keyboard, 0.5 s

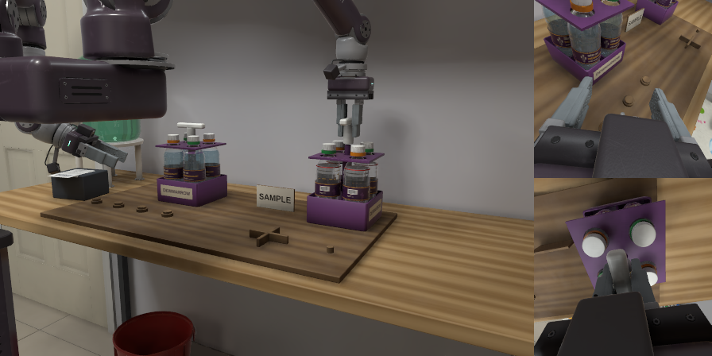R 190 91 993, 0 100 0, 88 0 -48, 23. L -387 171 1089, 90 42 5, 6 -1 -100, 80. Base. Camera 315, 0 20 98, 100 0 0

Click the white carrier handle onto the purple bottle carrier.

R> f11 x10
